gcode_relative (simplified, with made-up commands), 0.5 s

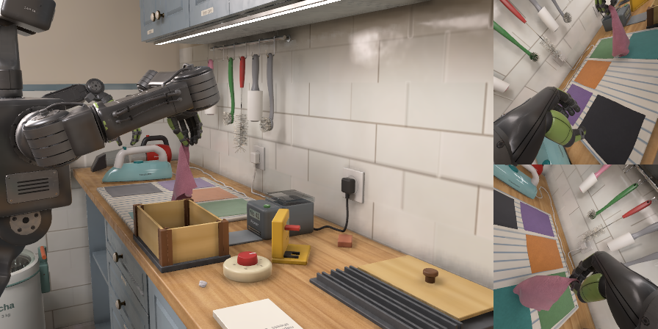R 524 30 222, 24 -15 -96, 88 46 14, 0, tips 16 46 121, 21 57 125, 4 57 124, -12 53 122, -28 55 110. L 527 424 190, 4 -3 -100, -71 70 -4, 30, tips 15 -24 124, 21 -69 125, 4 -70 125, -12 -70 122, -28 -72 109. Base. Camera -303 -1184 406, 65 74 -17, 75 -66 -1

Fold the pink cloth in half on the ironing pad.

T1 G91 G1 X-3.0 Y9.8 Z-0.3
T2 G91 G1 X0.0 Y0.0 Z0.0 A0.0 B0.0 C0.0 S30.5
